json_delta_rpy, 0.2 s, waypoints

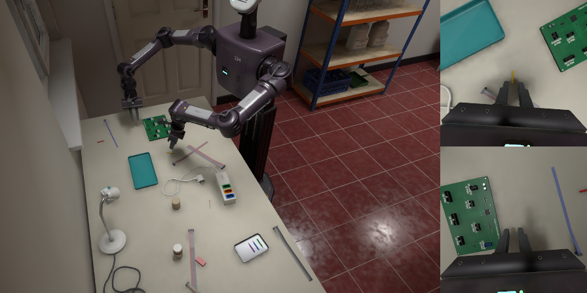R 452 -442 63, 9 19 -98, 90 -44 0, 18. L 417 -125 65, 15 -20 -97, -79 -61 0, 20. Base. Camera 1019 870 1178, -49 -52 -70, -75 66 4

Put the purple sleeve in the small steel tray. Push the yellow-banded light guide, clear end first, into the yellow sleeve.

{"right": {"position": {"x": 2.2, "y": -0.4, "z": -27.8}, "rotation": {"roll": -0.1, "pitch": -0.1, "yaw": 0.0}}, "left": {"position": {"x": 7.5, "y": -7.4, "z": -27.0}, "rotation": {"roll": 0.0, "pitch": -0.1, "yaw": 0.0}}, "base": {"forward": 0.0, "left": 0.1, "turn_left": 0.0}}
